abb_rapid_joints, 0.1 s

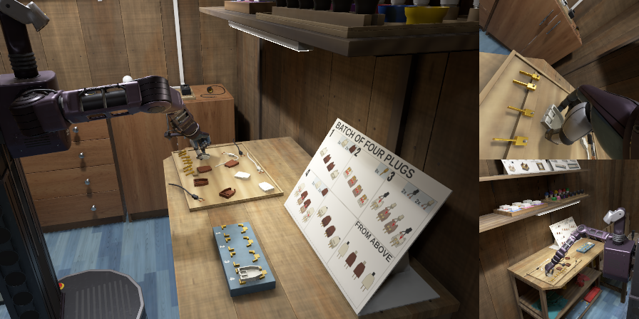R joints 99 14 -128 88 -120 25 -144, 564 36 22, 22 -13 -97, 51 86 0, 21, tips 12 16 105, 13 62 105, 5 37 62, -8 34 55, -18 33 50. Torso joints 599. Base. Camera 242 -1196 587, 33 84 -42, 93 -37 -2
MoveAbsJ [99.4,14.4,-128.3,88.0,-119.8,24.5,-143.6], vmax, fine, tool0;
g_MoveTo 21.0;
Set_thumb [12.2,15.8,105.1];
Set_index [12.6,62.1,105.5];
Set_middle [5.1,36.7,62.3];
Set_ring [-8.2,33.9,55.5];
Set_little [-18.3,32.9,50.3];
Set_torso [599.2];
Set_base [0.0,0.0,0.0];

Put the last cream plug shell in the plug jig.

g_MoveTo 5.1;
Set_thumb [13.2,21.7,104.1];
Set_index [13.6,56.1,104.5];
Set_middle [5.1,36.6,59.3];
Set_ring [-8.2,33.9,52.5];
Set_little [-17.2,32.9,48.3];
Set_base [-0.2,0.0,0.0];
